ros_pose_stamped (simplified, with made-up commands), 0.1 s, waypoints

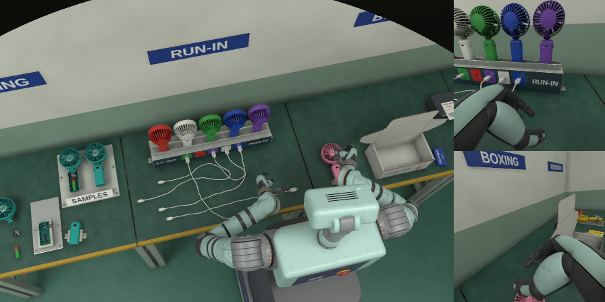R 392 -248 255, 75 25 -62, 31 -95 -1, 14, tips 13 21 105, 13 58 105, 6 37 62. L 385 28 88, 37 -58 -73, -84 -54 0, 14, tips 13 -21 104, 13 -58 105, 5 -37 62. Base. Camera -228 397 1894, 39 -11 -91, -23 -97 2
right_pose: {position: {x: 0.3922, y: -0.2482, z: 0.2548}, orientation: {x: -0.888, y: -0.141, z: -0.431, w: 0.072}}
right_gripper: {position: 0.0139}
right_thumb: {thumb_x: 0.0129, thumb_y: 0.0211, thumb_z: 0.1048}
right_index: {index_x: 0.0131, index_y: 0.0582, index_z: 0.1049}
right_middle: {middle_x: 0.0056, middle_y: 0.0369, middle_z: 0.0619}
left_pose: {position: {x: 0.3850, y: 0.0283, z: 0.0884}, orientation: {x: 0.816, y: -0.446, z: 0.322, w: 0.179}}
left_gripper: {position: 0.0136}
left_thumb: {thumb_x: 0.0126, thumb_y: -0.0211, thumb_z: 0.1041}
left_index: {index_x: 0.0128, index_y: -0.0576, index_z: 0.1055}
left_middle: {middle_x: 0.0053, middle_y: -0.0369, middle_z: 0.0619}
base: {forward: 0.0000, left: 0.0000, turn_left: 0.000}

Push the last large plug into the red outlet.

right_pose: {position: {x: 0.3929, y: -0.2482, z: 0.2546}, orientation: {x: -0.888, y: -0.141, z: -0.431, w: 0.071}}
right_gripper: {position: 0.0147}
right_thumb: {thumb_x: 0.0130, thumb_y: 0.0211, thumb_z: 0.1049}
right_index: {index_x: 0.0130, index_y: 0.0581, index_z: 0.1049}
right_middle: {middle_x: 0.0055, middle_y: 0.0372, middle_z: 0.0611}
left_pose: {position: {x: 0.3417, y: -0.0007, z: 0.0623}, orientation: {x: 0.688, y: -0.600, z: 0.307, w: 0.270}}
left_gripper: {position: 0.0142}
left_thumb: {thumb_x: 0.0124, thumb_y: -0.0200, thumb_z: 0.1047}
left_index: {index_x: 0.0127, index_y: -0.0574, index_z: 0.1054}
left_middle: {middle_x: 0.0051, middle_y: -0.0371, middle_z: 0.0615}
base: {forward: 0.0000, left: -0.0007, turn_left: 0.000}
